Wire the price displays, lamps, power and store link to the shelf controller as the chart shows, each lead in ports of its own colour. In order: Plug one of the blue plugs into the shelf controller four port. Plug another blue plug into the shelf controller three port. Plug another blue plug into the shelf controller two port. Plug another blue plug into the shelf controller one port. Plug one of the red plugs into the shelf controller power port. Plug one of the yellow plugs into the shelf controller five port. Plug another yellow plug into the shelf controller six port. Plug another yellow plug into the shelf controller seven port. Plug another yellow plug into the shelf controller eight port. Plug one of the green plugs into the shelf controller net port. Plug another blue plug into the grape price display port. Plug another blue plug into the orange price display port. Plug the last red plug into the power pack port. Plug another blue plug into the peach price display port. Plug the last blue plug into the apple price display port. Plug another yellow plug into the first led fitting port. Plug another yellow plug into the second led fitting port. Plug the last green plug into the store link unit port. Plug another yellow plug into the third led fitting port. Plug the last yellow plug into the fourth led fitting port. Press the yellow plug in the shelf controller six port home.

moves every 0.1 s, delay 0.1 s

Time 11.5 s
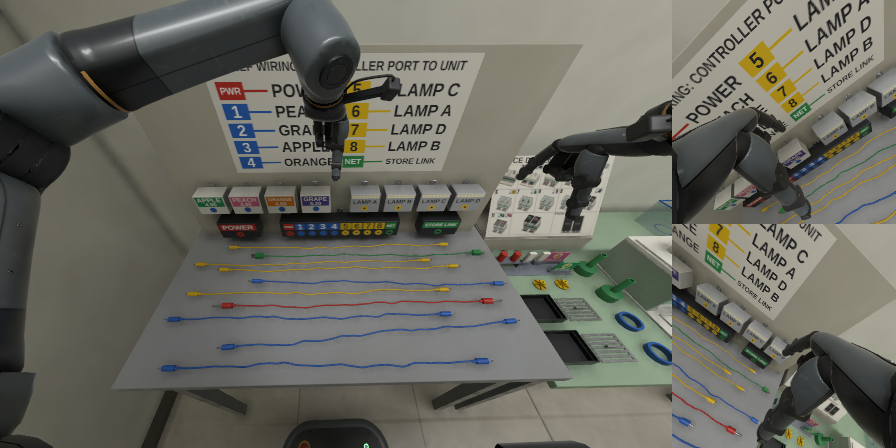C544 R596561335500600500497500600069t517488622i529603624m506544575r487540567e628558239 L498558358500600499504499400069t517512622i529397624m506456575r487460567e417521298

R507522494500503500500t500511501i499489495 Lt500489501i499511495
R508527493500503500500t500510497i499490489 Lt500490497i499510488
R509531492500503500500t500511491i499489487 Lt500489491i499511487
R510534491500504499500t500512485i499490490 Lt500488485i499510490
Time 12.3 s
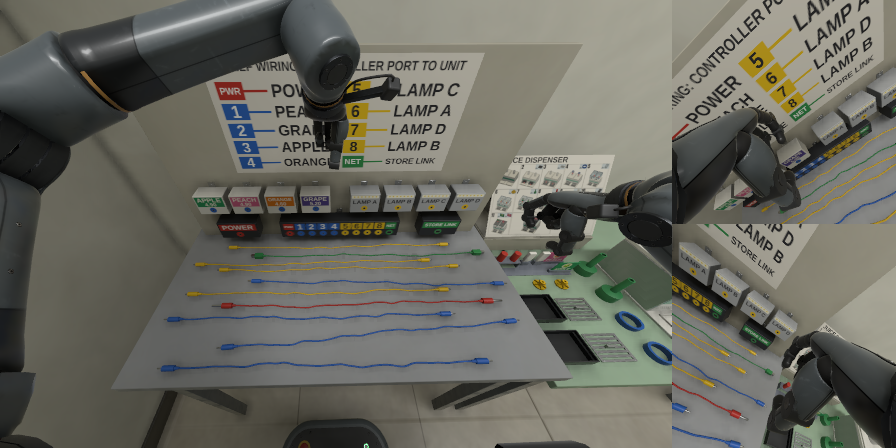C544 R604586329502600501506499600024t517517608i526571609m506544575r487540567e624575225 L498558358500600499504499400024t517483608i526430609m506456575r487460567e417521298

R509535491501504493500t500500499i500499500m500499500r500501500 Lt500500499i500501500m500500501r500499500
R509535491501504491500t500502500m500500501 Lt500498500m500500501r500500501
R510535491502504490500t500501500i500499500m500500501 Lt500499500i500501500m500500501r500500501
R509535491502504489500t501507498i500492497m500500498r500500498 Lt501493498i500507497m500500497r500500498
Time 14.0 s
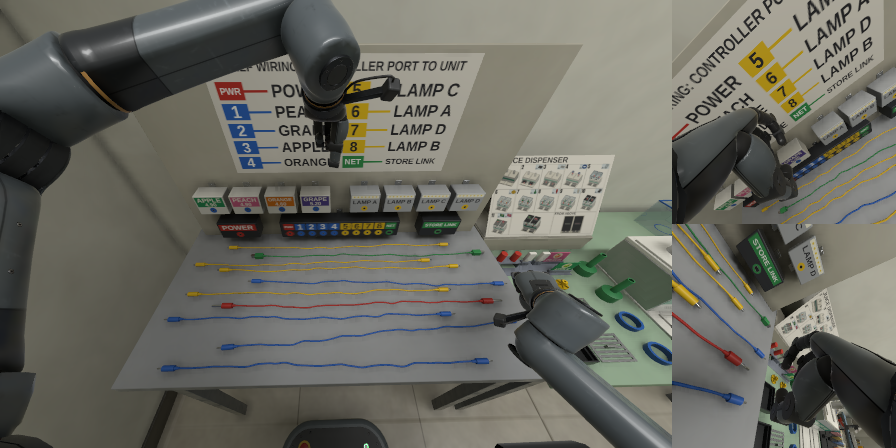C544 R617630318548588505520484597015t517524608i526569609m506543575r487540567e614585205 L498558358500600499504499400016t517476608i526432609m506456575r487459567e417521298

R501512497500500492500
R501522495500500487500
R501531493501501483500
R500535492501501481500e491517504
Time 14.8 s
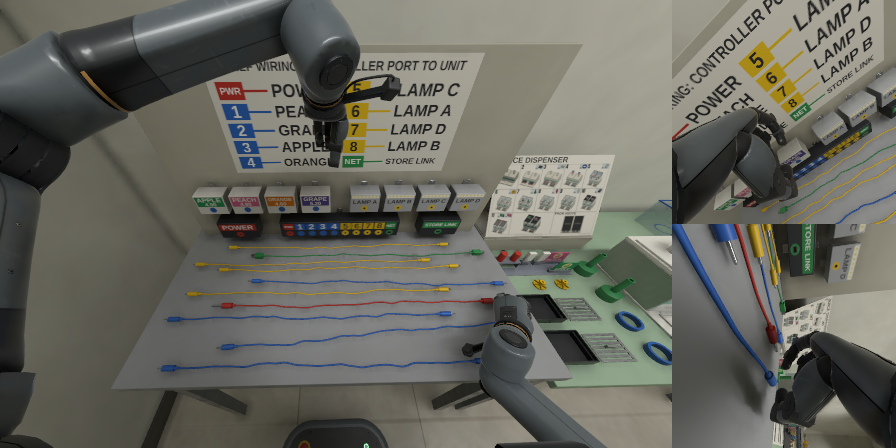C544 R619649314576565506512477596015t517524608i526569609m506543575r487540567e608595207 L498558358500600499504499400016t517476608i526432609m506456575r487459567e417521298

hold
hold
hold
hold
hold
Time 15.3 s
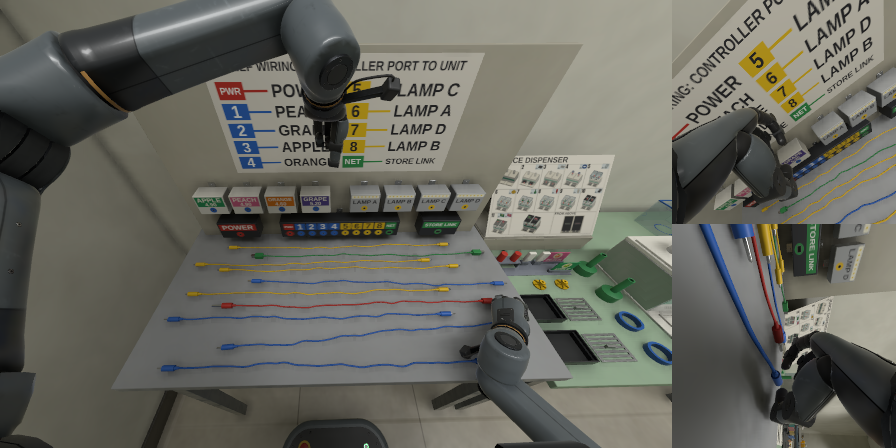C544 R619650314576564505513477596015t517524608i526569609m506543575r487540567e608596208 L498558358500600499504499400016t517476608i526432609m506456575r487459567e417521298

hold
R499502500
R499504500
R499505500
R499505500
R500504500
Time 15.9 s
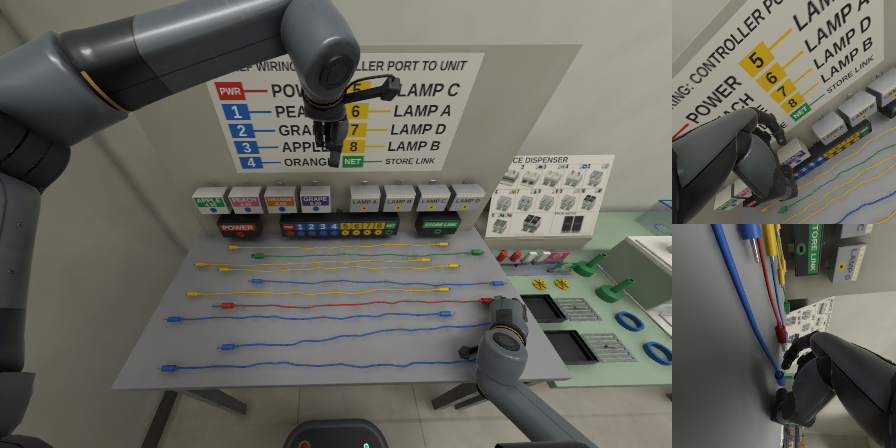C544 R618652313576564505513477596015t517524608i526569609m506543575r487540567e608596208 L498558358500600499504499400016t517476608i526432609m506456575r487459567e417521298

R501504500
hold
R501503500
Rt503499501
hold
Rt504498501
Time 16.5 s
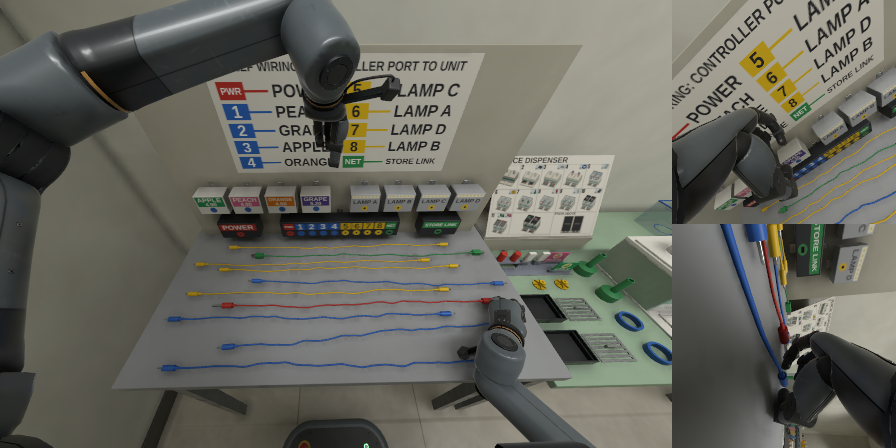C544 R618652314576564505513477596015t516524607i526569609m506543575r487540567e608597208 L498558358500600499504499400016t517476608i526432609m506456575r487459567e417521298

hold
Rt504498501
Rt504498501
Rt503501501i500497500
Rt502504501i500495500
hold
Rt502504500i500495500
Ri500495500
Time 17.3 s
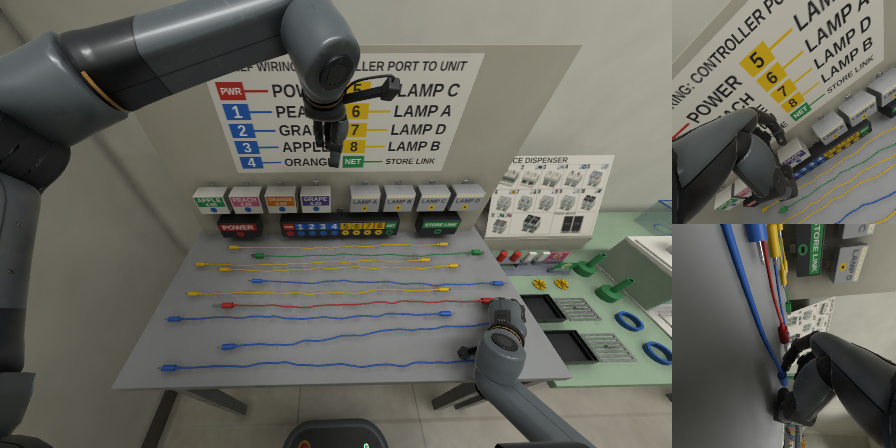C544 R618652314576564505513477596012t516526607i526565609m506543575r487540567e608597208 L498558358500600499504499400016t517476608i526432609m506456575r487459567e417521298

Rt502502500i500495500
Rt502503500i500495500
Ri499495500
Rt501503500i500495500 L501500500
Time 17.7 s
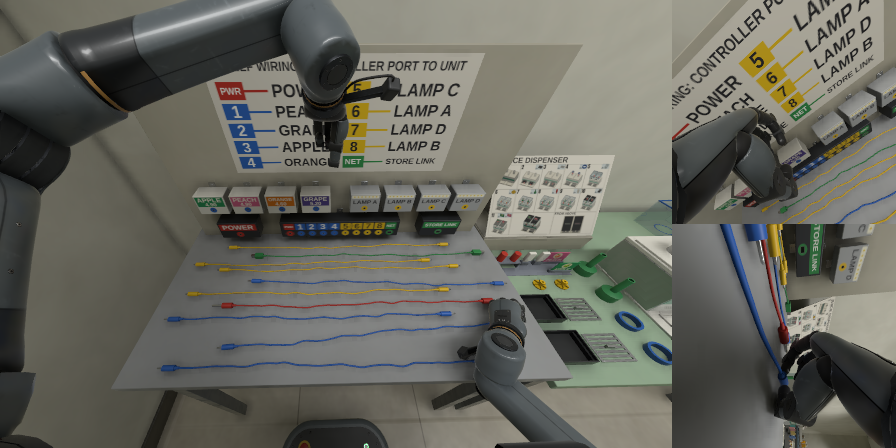C544 R618652314576564506513477596005t516530607i525559609m506543575r487540567e607597208 L498558358500600499504499400016t517476608i526432609m506456575r487459567e417521298

Rt500503500i499495500
Rt500499500i500499499
Rt501507497i499493496m500500498r500501499
Rt503515493i499486491m500500497r500500497
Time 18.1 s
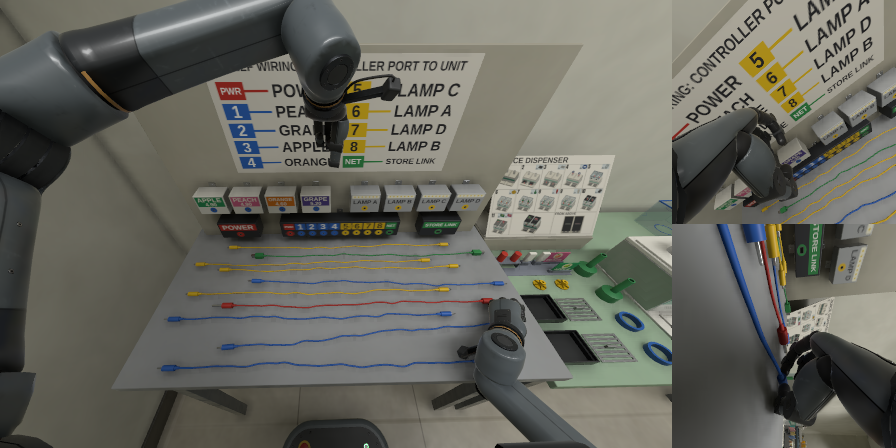C544 R618652314576564506513476596002t517531608i525557609m506543575r487540567e607597208 L498558358500600499504499400016t517476608i526432609m506456575r487459567e417521298

Rt504520490i499482488m500500497
Rt503518491m500500497r500500497
R501500499t504519490i499480486m500500497r500500497
R501496499m500500497r500500497
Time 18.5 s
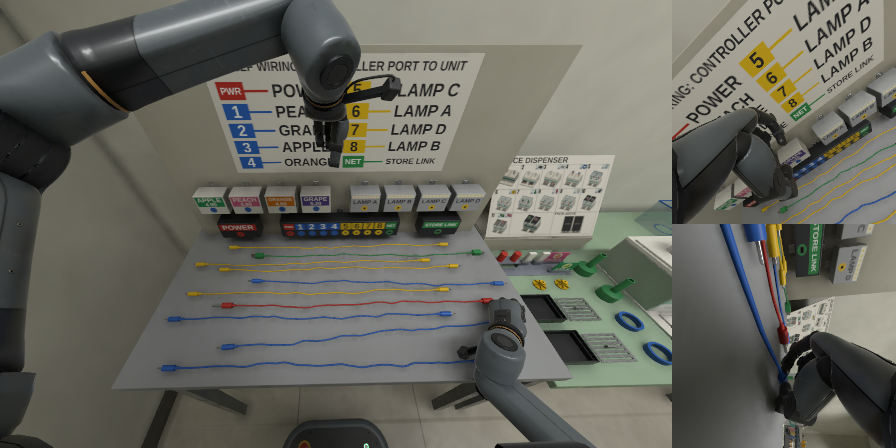C544 R618652314576564506513476596000t516534607i525557609m506544571r487540563e607597208 L498558358500600499504499400016t517476608i526432609m506456575r487459567e417521298

R501492499t505519490m500500497r500500497
R500490500t505516492i499483488m500500497r500500497
R499493500t504511495i499487492m500500497
Rt503508497i499489494m500500497r500501497
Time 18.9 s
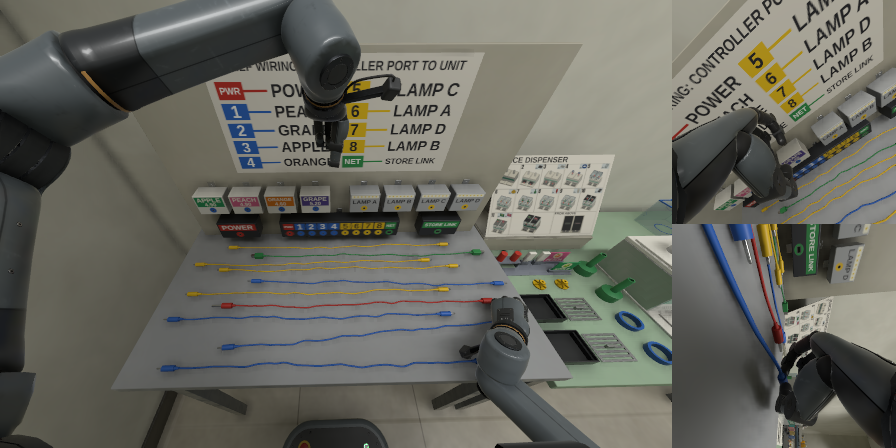C544 R618650313576564506513477596000t516534607i525556610m506544568r487540560e608596207 L498558358500600499504499400016t517476608i526432609m506456575r487459567e417521298

Rm500500497r500501498
Ri499490493m500501498r500501499
hold
Rt503509496r500502500
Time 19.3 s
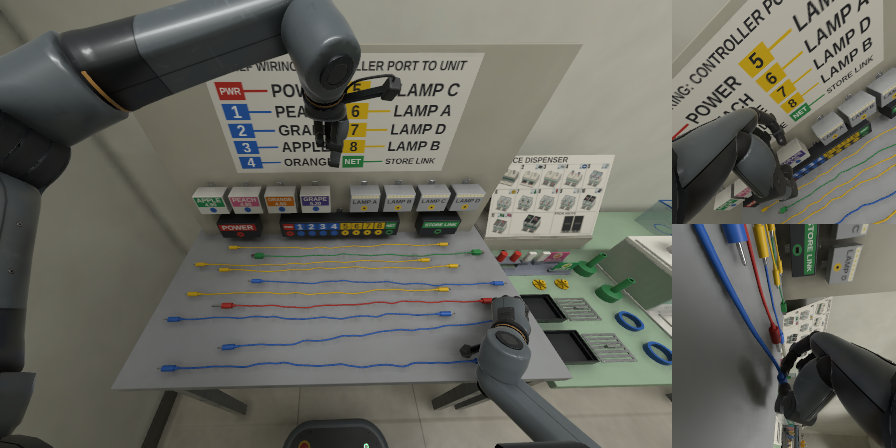C544 R618649314576564505513477596000t516533607i525556610m506544564r487541557e608596207 L498558358500600499504499400016t517476608i526432609m506456575r487459567e417521298

hold
hold
R500494504
R500487509
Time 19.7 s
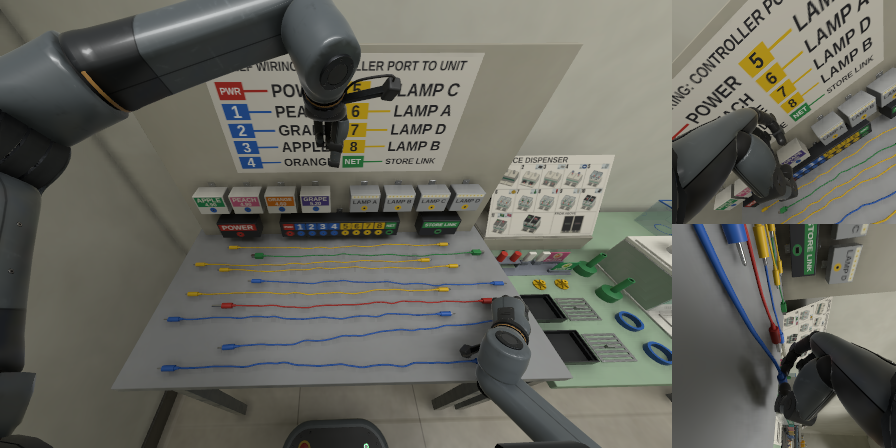C544 R618649314576564505513477596001t516533607i525556610m506545563r486543557e608596207 L498558358500600499504499400016t517476608i526432609m506456575r487459567e417521298

R497477516499498500500e508498512
R492469521497496499500e510498518
R482464521492493498500e511497522
R472463519488489497500e513495526
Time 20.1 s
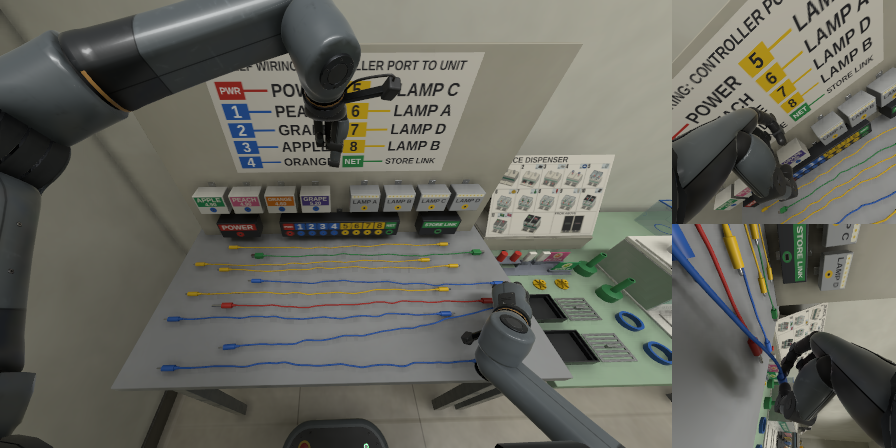C544 R617639320577564506510479597001t516533607i525556610m506545563r486543557e610595212 L498558358500600499504499400016t517476608i526432609m506456575r487459567e417521298

R463462517485486496500t503510496i499489493e514494531
R458461515483483496500t503509496i499490493e512494537
R456462515482482496500t503511495i499488492e510496543
R456465515483483496500t503513494i499486490e506498548
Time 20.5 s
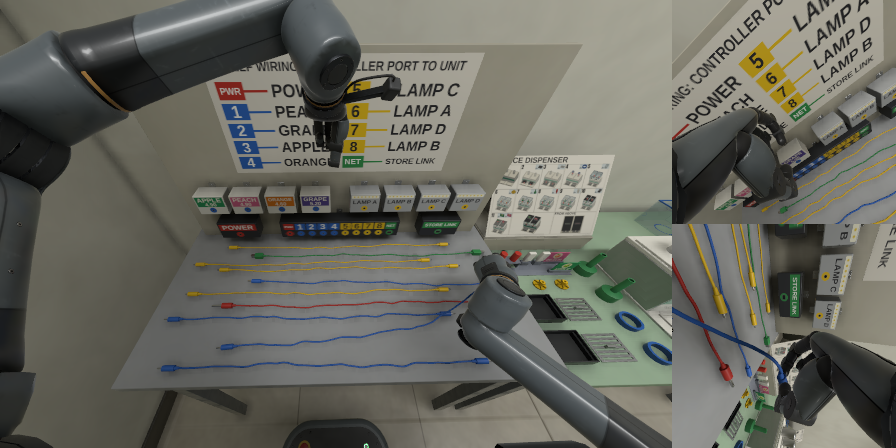C544 R601622328579561509488500599001t517533607i525556610m506545563r486543557e616593226 L498558358500600499504499400016t517476608i526432609m506456575r487459567e417521298

R455470515484483497500t504515493i499484489
R455476514486482497500t504517491i499483487
R454482514488482497500t505519490i499481485
R453488514490482497500t505520489i499480484
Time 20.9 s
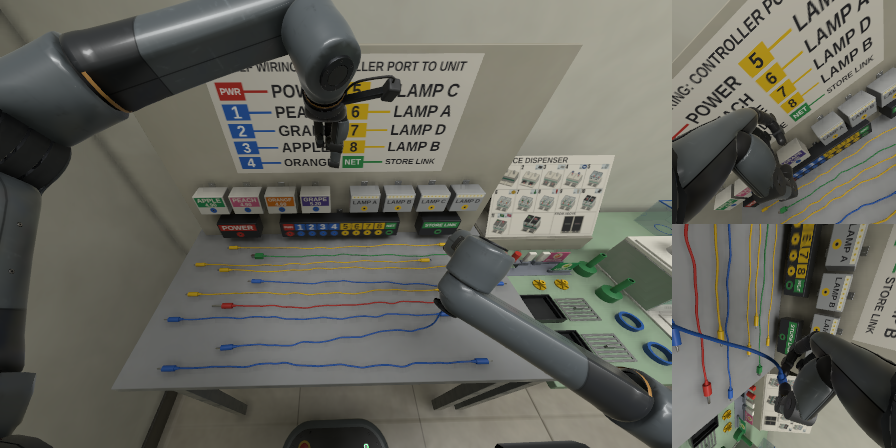C544 R584610334579559515466523591001t516533607i525556610m506545563r486543557e616593247 L498558358500600499504499400016t517476608i526432609m506456575r487459567e417521298

R453495515493482498500
R453501515495482498500
R452508515496481498500
R451514515498481499500
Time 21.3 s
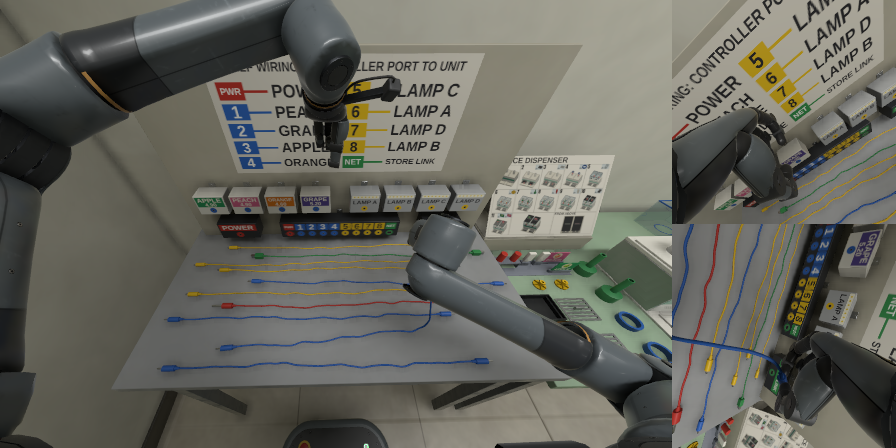C544 R563606340577558528445537575000t516533607i525556610m506545563r486543557e609594266 L498558358500600499504499400016t517476608i526432609m506456575r487459567e417521298

R450520514500481500500
R450524514501481501500
R451526515502481501500
R451527515502481501500
